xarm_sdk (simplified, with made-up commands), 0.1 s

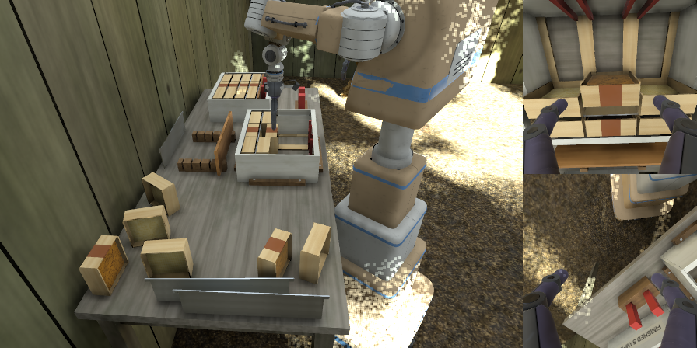R 339 -314 236, 0 0 -100, 16 99 0, 111, tips 0 -64 146, 0 64 146. L 422 103 166, 1 1 -100, -62 79 0, 114, tips 0 66 146, 0 -65 147. Base. Camera -329 963 728, 57 -58 -58, -74 -67 -4
right.set_servo_cartesian([339.2, -314.5, 235.7, 179.8, 0.1, 170.6])
right.set_gripper_position(752)
right.move_thumb(0.0, -64.1, 146.5)
right.move_index(0.0, 64.0, 146.3)
left.set_servo_cartesian([422.2, 102.5, 165.7, 179.7, 1.0, -142.0])
left.set_gripper_position(771)
left.move_thumb(0.0, 65.8, 146.0)
left.move_index(0.0, -65.2, 146.7)
base.move(0.0, 0.0, 0.0)

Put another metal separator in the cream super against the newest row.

right.set_servo_cartesian([339.1, -314.5, 235.7, 179.9, 0.0, 170.6])
right.set_gripper_position(749)
right.move_thumb(0.0, -64.0, 146.5)
right.move_index(0.0, 63.7, 146.3)
left.set_servo_cartesian([421.8, 104.9, 165.4, 179.7, 1.0, -142.0])
left.move_thumb(0.0, 65.7, 146.0)
left.move_index(0.0, -65.3, 146.7)
base.move(-0.1, 0.1, 0.0)
